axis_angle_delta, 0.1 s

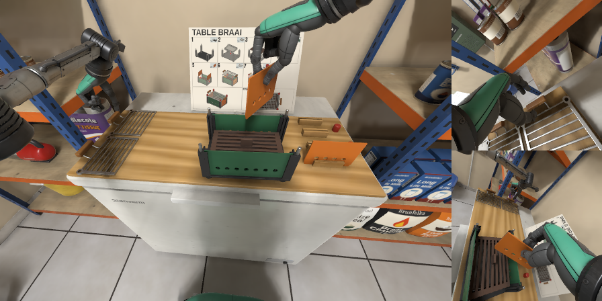R 525 -36 249, 8 13 -99, 50 85 15, 0, tips 16 41 123, 23 52 125, 7 51 125, -10 43 56, -22 42 51. L 657 483 76, 0 -4 -100, 0 -100 4, 48, tips 15 -15 124, 24 -78 125, 7 -78 125, -10 -40 66, -21 -39 59. Base. Head 5 36. Camera 164 8 400, 69 8 -72, 9 -100 -2

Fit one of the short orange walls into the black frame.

right position: -0.6 3.9 0.0; rotation: 0.00 -0.05 1.00 9.5; thumb: 1.0 5.1 -4.2; index: -0.7 -2.7 -1.7; middle: -0.4 -3.0 -2.2; ring: 0.0 0.0 0.1; little: 0.1 -0.1 0.1
left position: 0.0 0.0 0.0; gripper: 4.8; thumb: 0.0 0.0 0.0; index: 0.0 0.0 0.0; middle: 0.0 0.0 0.0; ring: 0.0 0.0 0.0; little: 0.0 0.0 0.0
base: 0.0 0.0 0.0
